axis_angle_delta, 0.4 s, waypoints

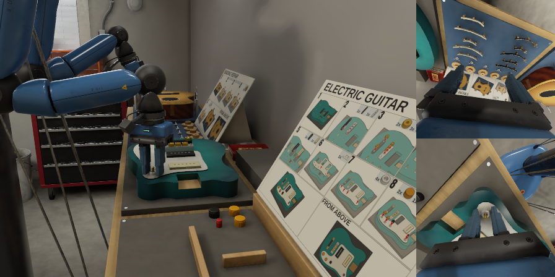R 290 -234 941, 0 0 -100, -80 60 0, 27. L 352 286 1056, 37 0 -93, 0 100 0, 94. Base. Camera 151 -1036 1260, 32 90 -28, 94 -33 1

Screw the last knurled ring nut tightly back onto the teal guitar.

right position: 0.0 0.0 0.0; rotation: 0.00 0.00 1.00 52.8
left position: 0.0 0.0 0.0
base: 0.0 0.0 0.0
